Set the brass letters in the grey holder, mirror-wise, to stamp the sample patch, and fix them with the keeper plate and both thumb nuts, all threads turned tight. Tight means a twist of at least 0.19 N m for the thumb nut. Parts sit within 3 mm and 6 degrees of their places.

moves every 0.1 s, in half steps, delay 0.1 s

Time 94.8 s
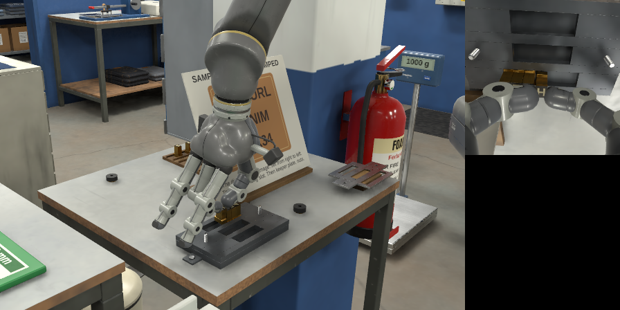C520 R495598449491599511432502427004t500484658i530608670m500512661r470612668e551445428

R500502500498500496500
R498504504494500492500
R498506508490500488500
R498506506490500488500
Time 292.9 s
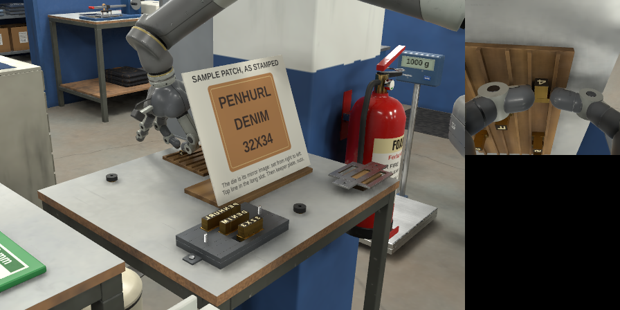C520 R470604539519596520430500571014t500480658i530625657m500518660r470625657e529496473

R500506500
R500504500
hold
hold
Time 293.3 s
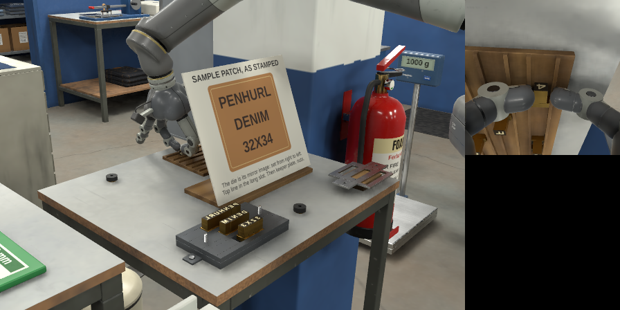C520 R470605539519596520430500571014t500480658i530625657m500518660r470625657e529496473

hold
Rt500506500m500495500
R500500498500498498500
Rm500495500
Rt500504500m500495500
Rt500500499i500499501m500498499r500499501
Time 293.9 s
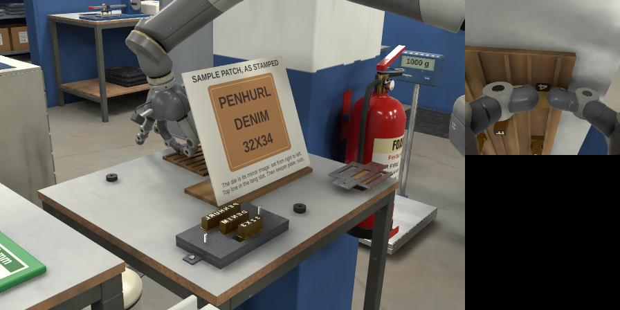C520 R470605539520596520429500571007t500484658i530625657m500514661r470625657e528497473

Ri500497502r500497503
Ri500496503r500496503
Ri500497503r500496503
Ri500495504r500497502
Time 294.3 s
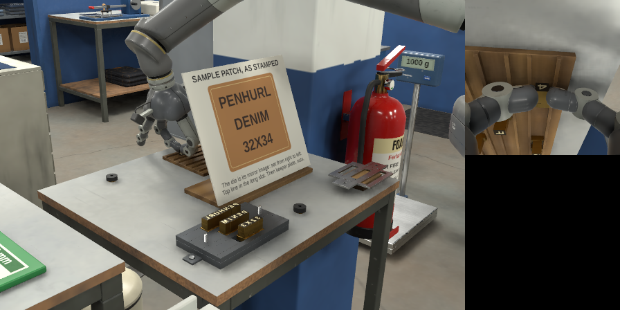C520 R470605539520596520429500571007t500484658i530621660m500514660r470620661e528497473

R500498500i500495504r500496503
hold
R502498502
R502496502t500501499i500499501r500498502
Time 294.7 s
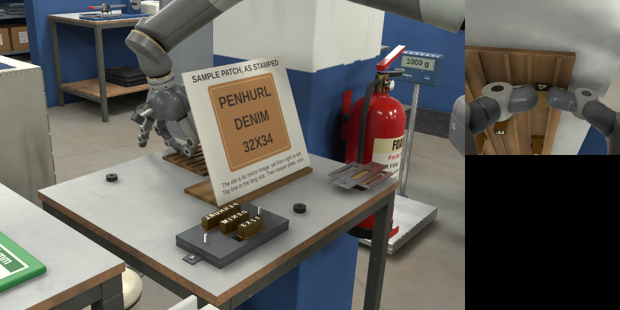C520 R470605539520596520429500571007t500483658i530617664m500514660r470617663e528497473

hold
R502494502
R504492504m500498499
R506490506
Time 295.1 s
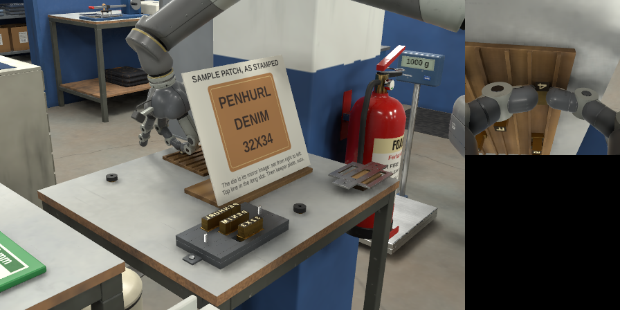C520 R470604540520596520429500571007t500483658i530616664m500514660r470616665e529496473

R506492506
R506492506
R506492506
hold
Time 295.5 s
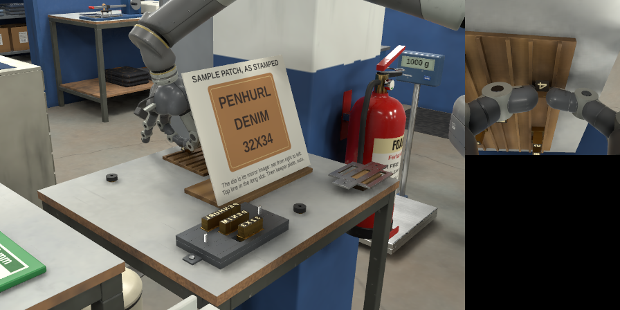C520 R472602541520596520429500571007t500483658i530616664m500514660r470615665e530494473

hold
hold
R504498504490500510500
R506496506479500519500
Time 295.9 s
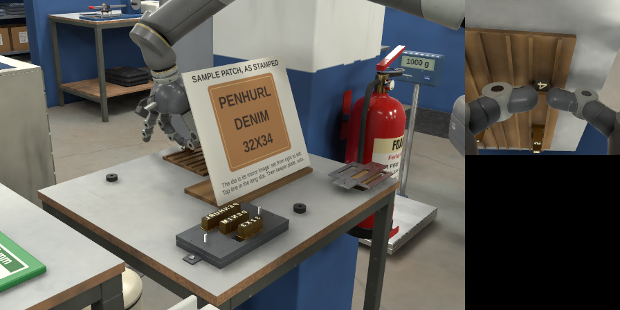C520 R472602541517597517429500571007t500483658i530616664m500514660r470615665e531492475

R510494510477500523500
R508496510477502523500
R508498506477502523500
R508498508477500523500
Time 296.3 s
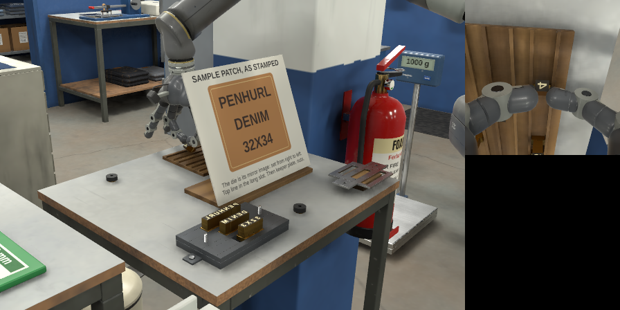C520 R473601542500600500430500571007t500484658i530616664m500514660r470615665e540488485

R508498510477500523500
R508500510477500525500
R508502508475500525500
R510502508477500521500
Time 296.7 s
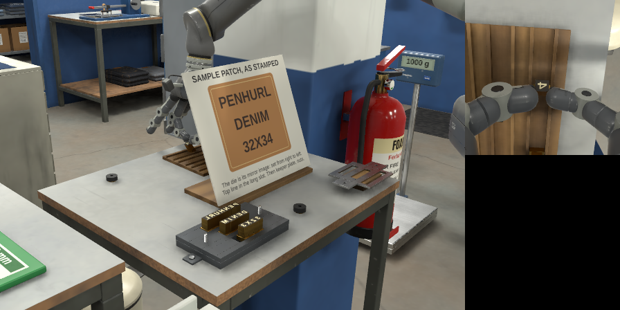C520 R475601544483597483429500571007t500483658i530616664m500514660r470615665e551488496

R508502508486500512500
R506502506
R504502504498500502500
R504502504
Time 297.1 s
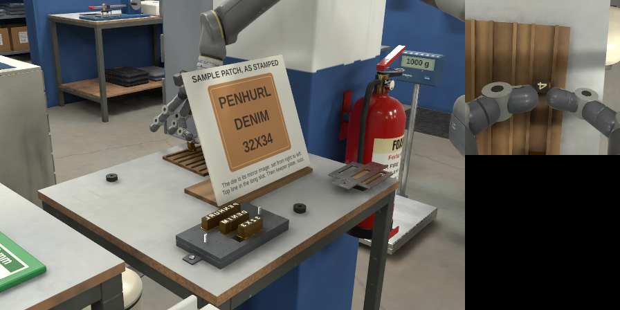C520 R476601545477595477429500570007t500483658i530616664m500514660r470615665e555490500

R504502504
hold
hold
R500502500t500501500i500499500
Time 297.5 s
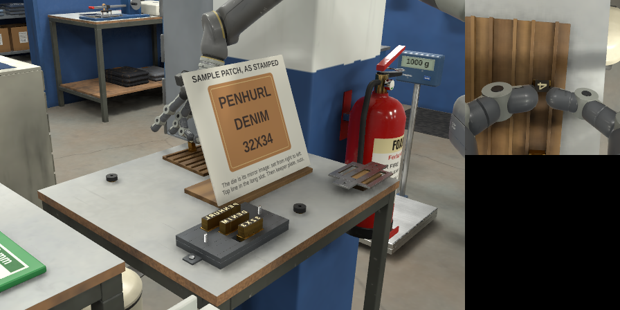C520 R477601546477594477429500570007t500483658i530616664m500514660r470615665e555490501

Ri500499500m500499500
Rt500499500i500501500m500501500
Rt500498500m500503500
Rt500497500
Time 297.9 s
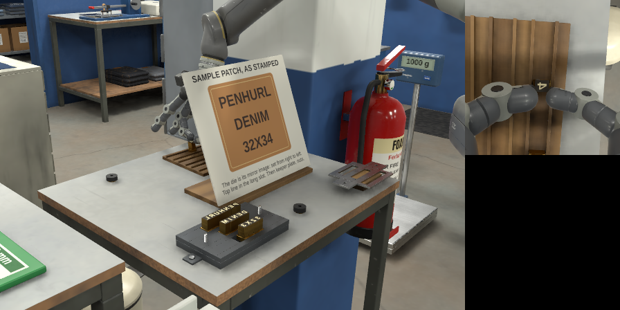C520 R477602546477595477429500570008t500483658i530617664m500514660r470615665e555490501

Rm500503500
Ri500502498r500503498
Ri500505496r500506495
Ri500507494r500506495
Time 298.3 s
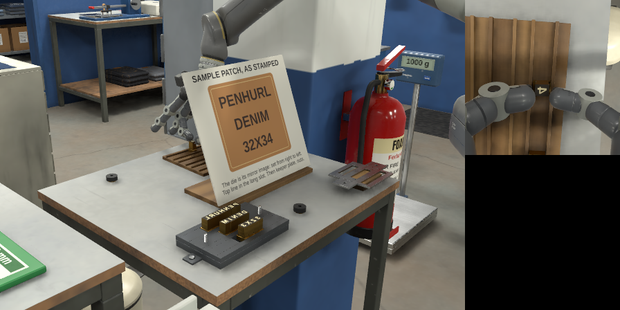C520 R477602546477595477429500570013t500481658i530618663m500517660r470619662e555490501

R500498500r500505496
Ri500503497
R500496500i500504496r500504496
R500492498502500498500
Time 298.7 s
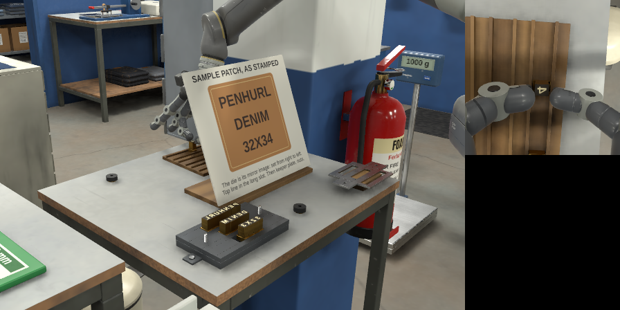C520 R477601546477595477429500570014t500480658i530621660m500517660r470623658e555490501

R498488498510500492500i500505496
R496484496515500483500i500503497
R494488494519500479500i500503497
R496496494521500479500i500501499
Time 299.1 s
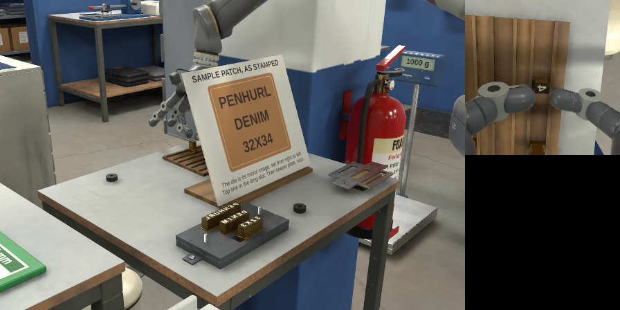C520 R476599545487598486429501571014t500480658i530624657m500517660r470624657e549486494

R496498494521500479500
R496498494519500481500
R496498496514500488500
hold
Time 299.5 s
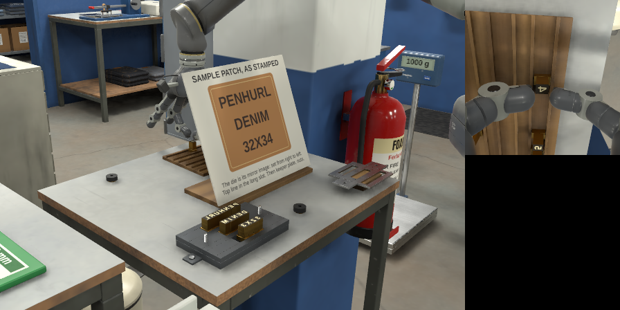C520 R476599544500600499430500571014t500480658i530625657m500517660r470624657e542486486

hold
hold
R502506502500498500500
R502514504
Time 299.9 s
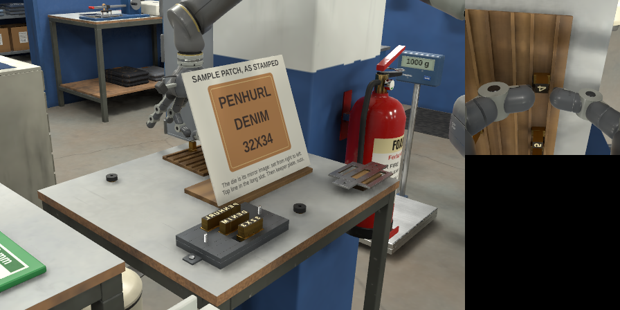C520 R476599545500600500429500571014t500480658i530625657m500517660r470624657e542486486

R502514504
R500510500
hold
hold
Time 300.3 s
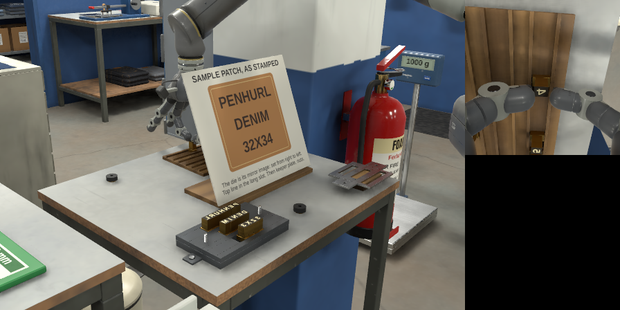C520 R476601545500600500429500570014t500480658i530625657m500517660r470624657e542487487

hold
Rt500505500m500495500
hold
Rm500495500
Rt500504500m500495500
Rt500500499i500498502m500498498r500498502
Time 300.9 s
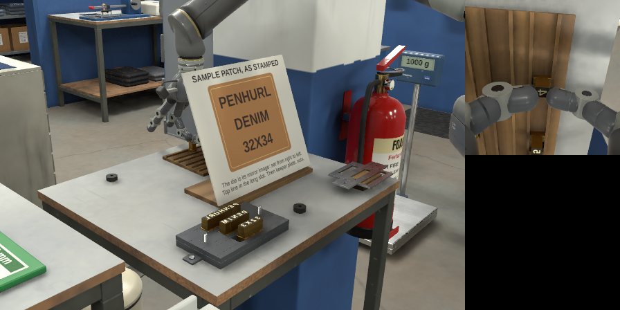C520 R476601545500600500429500570007t500484658i530625657m500514661r470624657e542487487

Ri500494505m500497498r500494505
Rt500501498i500493506r500493506
Rt500503499i500494505m500496499r500492506
Ri500494505r500493506
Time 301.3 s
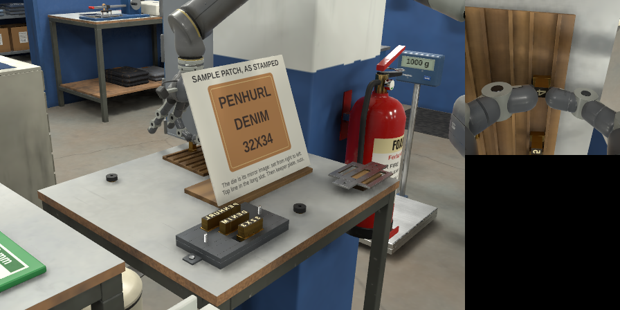C520 R476601545500600500429500570007t500483658i530619662m500513660r470619662e542487487

Rr500494504
hold
Ri500500499m500496498r500499500
R500498500i500501499r500499501
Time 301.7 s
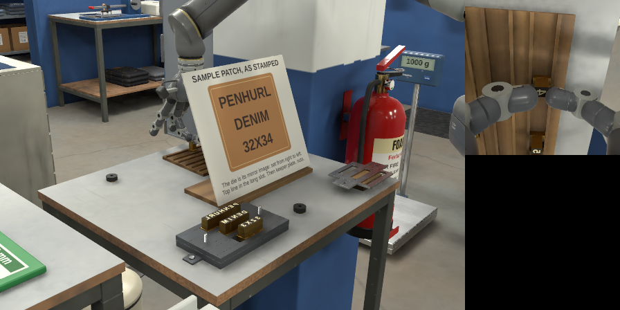C520 R476601545500600500429500570006t500483658i530614666m500513661r470611667e542487487

R500496500i500499500
R500490500i500496503
R500484500
R500476500
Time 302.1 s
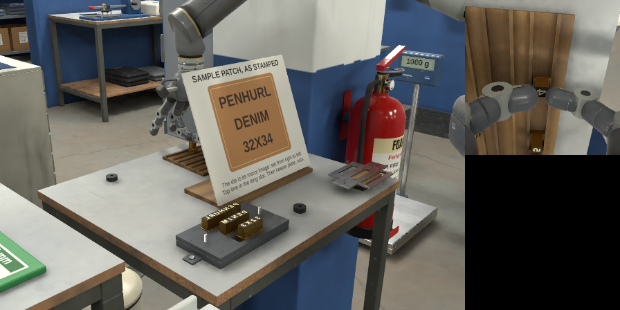C520 R476600545500600500429500570006t500483658i530612667m500513661r470611668e542486487

R502466500
R500458500
R500458500
R500468500
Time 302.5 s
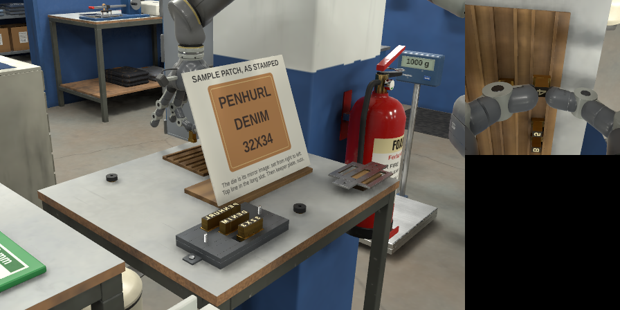C520 R476592545500600500429500570006t500483658i530610668m500513661r470611668e543482485

hold
hold
hold
R494494486
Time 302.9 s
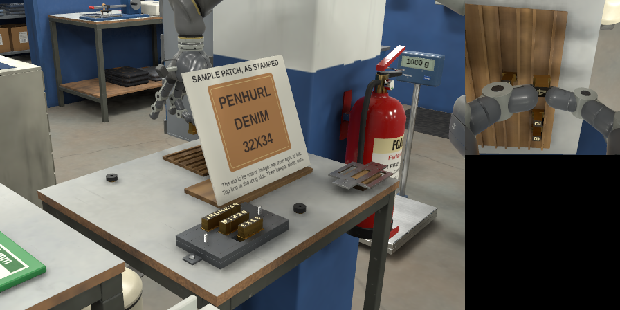C520 R476589545500600500429500570006t500483658i530610668m500513661r470611668e544481485

R487488472
R478490455
R472496439502498502500e495476474
R465500423
